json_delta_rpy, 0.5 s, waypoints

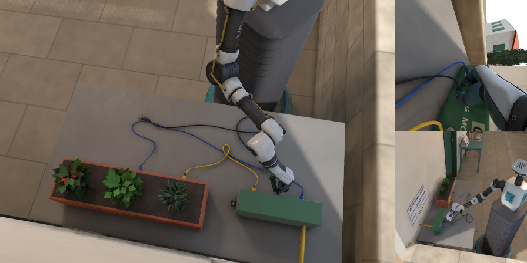R 531 -445 857, 38 -46 -80, 77 64 0, 0, tips 17 38 124, 16 55 125, 6 45 65, -10 43 57, -22 41 52. Base. Camera 540 -788 2075, -30 20 -93, 64 77 -4

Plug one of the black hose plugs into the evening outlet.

{"arm": {"position": {"x": -1.6, "y": 4.3, "z": -0.9}, "rotation": {"roll": 0.1, "pitch": 0.1, "yaw": 0.0}, "thumb": {"thumb_x": -0.5, "thumb_y": 9.5, "thumb_z": -3.8}, "index": {"index_x": 2.0, "index_y": -9.4, "index_z": -4.2}, "middle": {"middle_x": 0.1, "middle_y": -1.0, "middle_z": 0.2}, "ring": {"ring_x": -0.8, "ring_y": 0.6, "ring_z": -1.0}, "little": {"little_x": -0.1, "little_y": 0.4, "little_z": -1.3}}, "base": {"forward": 0.1, "left": -0.1, "turn_left": 0.0}}
